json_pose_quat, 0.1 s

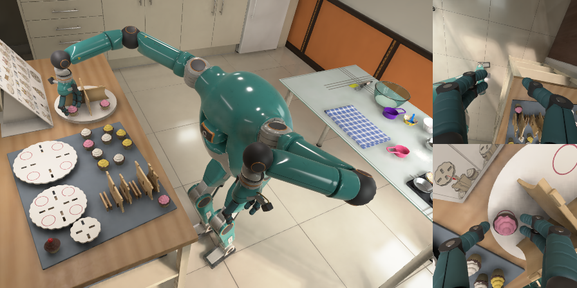R 532 -504 55, 0 0 -100, -80 -60 0, 51, tips 0 -35 145, 12 34 147, -12 33 146. L 340 377 221, 0 1 -100, 100 0 0, 59, tips 0 39 146, 12 -38 146, -12 -38 146. Base. Camera 789 691 981, -51 -52 -69, -79 59 13
{"right": {"position": [0.532, -0.504, 0.055], "rotation": [0.001, -0.894, 0.448, -0.001], "gripper": 0.051, "thumb": [0.000, -0.035, 0.145], "index": [0.012, 0.034, 0.147], "middle": [-0.012, 0.033, 0.146]}, "left": {"position": [0.340, 0.377, 0.221], "rotation": [0.003, -0.708, -0.706, -0.004], "gripper": 0.059, "thumb": [0.000, 0.039, 0.146], "index": [0.012, -0.038, 0.146], "middle": [-0.012, -0.038, 0.146]}, "base": [0.000, 0.000, 0.000]}

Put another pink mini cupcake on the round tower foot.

{"right": {"position": [0.530, -0.494, 0.093], "rotation": [0.001, -0.894, 0.448, -0.002], "gripper": 0.056, "thumb": [0.000, -0.038, 0.145], "index": [0.012, 0.036, 0.147], "middle": [-0.012, 0.036, 0.146]}, "left": {"gripper": 0.060, "thumb": [0.000, 0.040, 0.146]}}
